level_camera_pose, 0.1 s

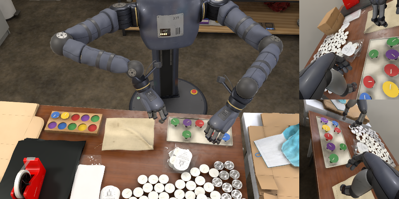R -21 965 751, 0 100 1, 64 0 -77, 48, tips 15 15 124, 24 78 125, 6 78 125, -10 41 66, -21 39 59. L 201 946 639, 0 100 0, 81 0 59, 36, tips 15 -22 125, 21 -72 125, 4 -73 125, -12 -73 122, -28 -74 109. Base. Camera 1032, -4 76 65, 100 5 0
R495741438500600501564500423048t500500500i500500500m500500500r500500500l500500500 L550737410500600500581500559036t500500500i500500500m500500500r500500500l500500500 B500500500

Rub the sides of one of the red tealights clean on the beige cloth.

R508741437500600500563500422048r500500499l499500500 L560736410500600500581500559035m500501500
